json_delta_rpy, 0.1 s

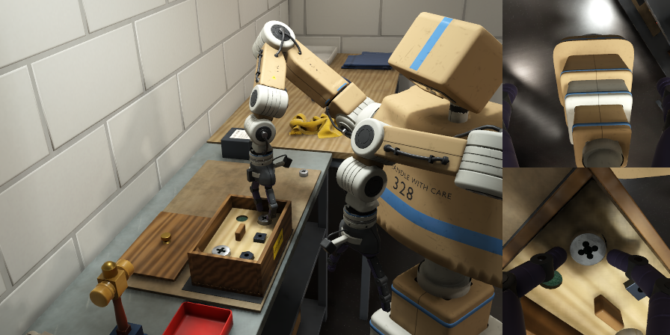R 293 -358 105, 0 0 -100, 13 99 0, 37, tips 0 -26 145, 0 27 146. L 345 35 147, 0 0 -100, 0 -100 0, 126, tips 0 75 146, 0 -74 147. Camera 925 590 815, -48 -75 -45, -83 56 -6

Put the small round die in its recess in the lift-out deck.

{"right": {"position": {"x": -7.9, "y": -13.6, "z": 12.8}, "rotation": {"roll": 0.3, "pitch": 0.3, "yaw": -1.0}, "grip": 0.30}, "left": {"position": {"x": -0.3, "y": 0.4, "z": 0.1}}}
